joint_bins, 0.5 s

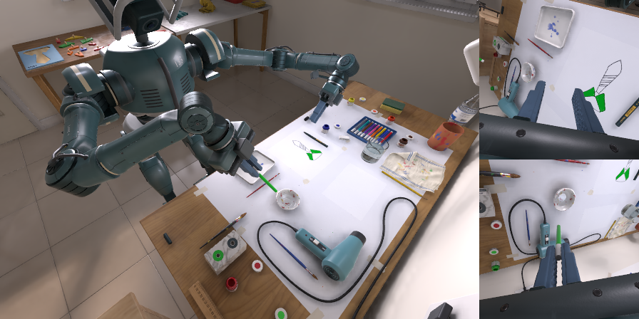R joints 89 23 -65 85 -99 82 -136, 564 -15 257, 35 43 -83, -34 89 31, 8. L joints 62 64 -45 72 116 -99 21, 486 373 165, 3 -68 -73, -17 72 -68, 40. Torso joints 267. Base. Camera 788 -262 674, -50 44 -75, 66 75 0

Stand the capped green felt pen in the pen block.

145 121 108 60 144 186 89 0 127 139 112 146 71 127 104 93 128 128 128 128
